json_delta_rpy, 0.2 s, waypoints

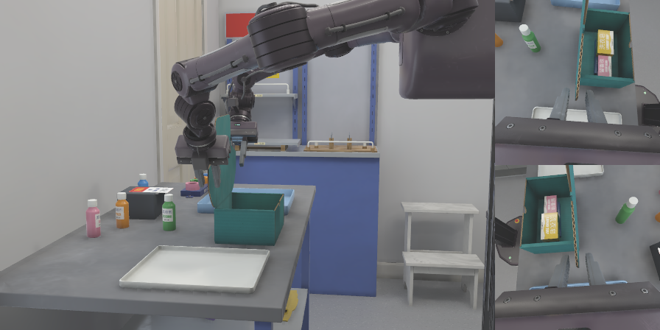R 584 -292 163, -6 59 -81, 100 10 0, 26. L 553 39 164, 5 -58 -81, -100 -9 0, 26. Base. Camera 141 1303 388, 24 -96 -14, -97 -25 -1

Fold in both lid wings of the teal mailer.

{"right": {"position": {"x": -0.6, "y": 2.0, "z": -1.7}, "rotation": {"roll": 0.0, "pitch": -0.1, "yaw": 0.0}}, "left": {"position": {"x": -0.1, "y": -1.9, "z": -1.9}, "rotation": {"roll": 0.0, "pitch": -0.1, "yaw": 0.2}}, "base": {"forward": 0.0, "left": 0.1, "turn_left": 0.0}}
